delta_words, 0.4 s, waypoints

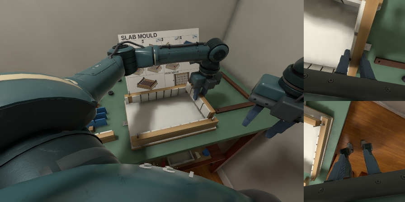R 261 268 173, 0 100 -1, 77 0 -64, 41. L 208 392 409, 0 100 0, 97 0 25, 22. Base. Head 40 46. Camera 481, 0 72 70, 100 0 0

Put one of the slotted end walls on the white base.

R right 0 tipaway 0 L right 1 down 32 tipleft 1 close 22 B501500500
